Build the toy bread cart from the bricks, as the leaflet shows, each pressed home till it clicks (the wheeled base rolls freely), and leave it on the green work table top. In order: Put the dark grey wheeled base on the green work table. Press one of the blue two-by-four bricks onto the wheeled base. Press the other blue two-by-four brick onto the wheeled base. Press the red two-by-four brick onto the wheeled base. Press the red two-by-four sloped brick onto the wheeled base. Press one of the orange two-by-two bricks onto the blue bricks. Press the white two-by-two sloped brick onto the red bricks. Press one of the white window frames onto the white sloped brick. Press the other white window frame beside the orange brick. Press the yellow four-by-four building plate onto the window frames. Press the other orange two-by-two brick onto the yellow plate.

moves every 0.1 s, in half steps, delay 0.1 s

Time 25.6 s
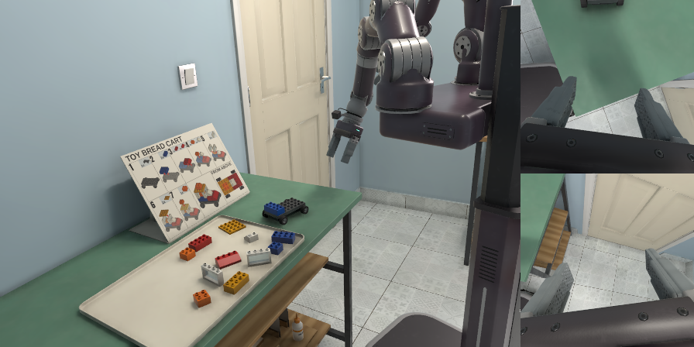C521 R601561641446573543526465590094e645462581 L556624590458589480457500590076e581518560

hold
hold
hold
hold
L478496488499496502500
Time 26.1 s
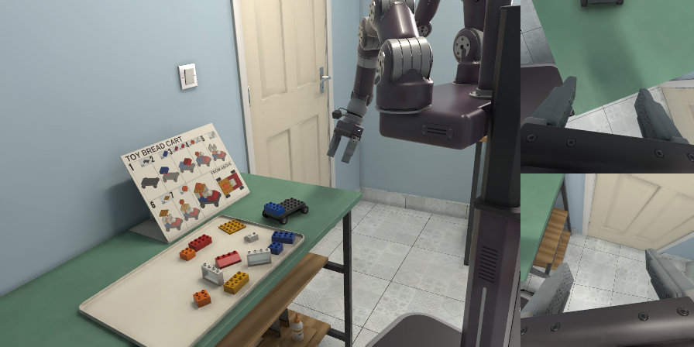C521 R603561642446572543526466590094e645462581 L557624591458588480457500590076e581518560

L457494476499488504500
L428494458498482506500
L406494440498476508500
L401496429497474510500
L403498421497474510500
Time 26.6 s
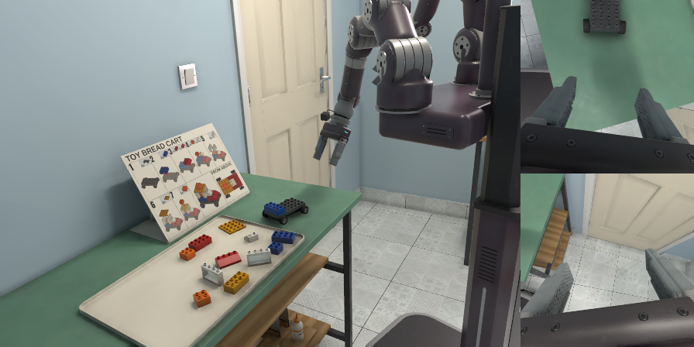C521 R602561642446572543526466590094e645462581 L539623581458586472444499583076e569516557

L407502412496472507500
L415504405496472507500
L425508398496472507500
L433510394497472505500
L442516388497472503500
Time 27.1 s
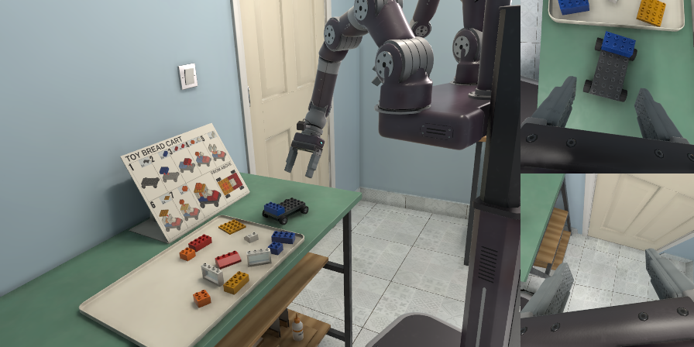C521 R602561642446572543526466590094e645462581 L516625556462583459424498565076e552516548

L454520385497472503500
L465524381496470501500e453518451
L475528382496470499500e455522449
L488532389498472499500e459524452
L498532404498476499500e466526458
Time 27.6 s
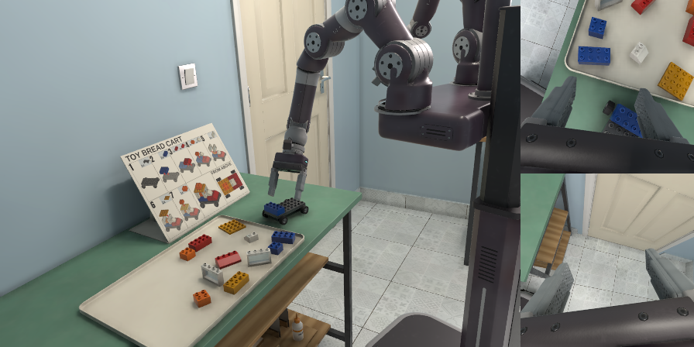C521 R602561642446572543526466590094e645462581 L505632525475582449409499542076e538521535

Re499502502 L500526436498484499500e479522470
L502516469
L503508488500498500500
hold
hold
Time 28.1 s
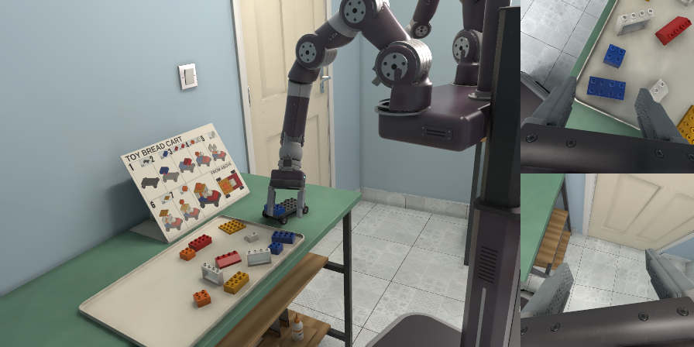C521 R602561642446572543526466590094e645462581 L505637513482582446405500533076e535525530

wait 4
L502498501
hold
L502498499
hold
hold
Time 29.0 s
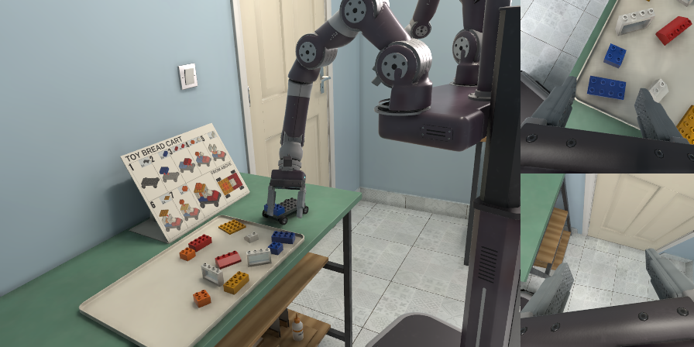C521 R602561642446572543526466590094e645462581 L505637513481582446405500533076e535524530

L498510493
L491522485
L489534479499502502500
L489542479
L493542486
L499536496
